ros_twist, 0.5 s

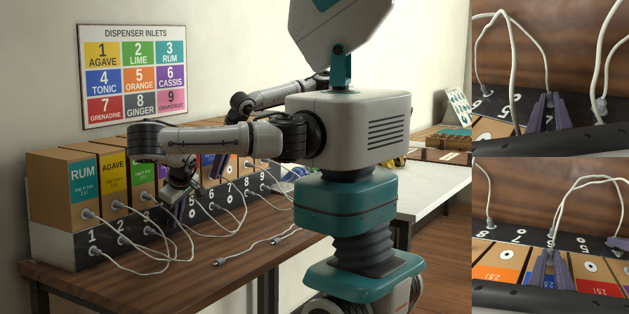R 555 -29 1008, 40 5 -91, -13 99 0, 16. L 531 172 901, 46 -25 -85, -12 93 -34, 16. Base. Camera -772 1247 1451, 68 -70 -21, -72 -70 -1

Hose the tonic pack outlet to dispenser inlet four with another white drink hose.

right_twist: {linear: {x: 0.023, y: 0.005, z: 0.000}, angular: {x: 0.00, y: 0.01, z: 0.00}}
right_gripper: {position: 0.000}
left_twist: {linear: {x: 0.000, y: 0.000, z: 0.000}, angular: {x: 0.00, y: 0.00, z: 0.00}}
left_gripper: {position: 0.000}
cmd_vel: {linear: {x: 0.000, y: 0.000}, angular: {z: 0.000}}
